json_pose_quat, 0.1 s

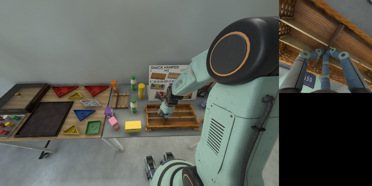R 329 -23 849, -1 3 -100, -10 -99 -3, 0, tips 0 -11 146, 5 4 146, -6 4 146. Base. Camera 49 200 1490, 62 -9 -78, -14 -99 0
{"arm": {"position": [0.329, -0.023, 0.849], "rotation": [0.017, -0.999, 0.050, 0.008], "gripper": 0.000, "thumb": [0.000, -0.011, 0.146], "index": [0.005, 0.004, 0.146], "middle": [-0.006, 0.004, 0.146]}, "base": [0.000, 0.000, 0.000]}

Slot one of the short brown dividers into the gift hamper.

{"arm": {"rotation": [0.017, -0.999, 0.050, 0.007], "thumb": [0.000, -0.008, 0.145], "index": [0.001, 0.001, 0.144], "middle": [-0.002, 0.002, 0.144]}}
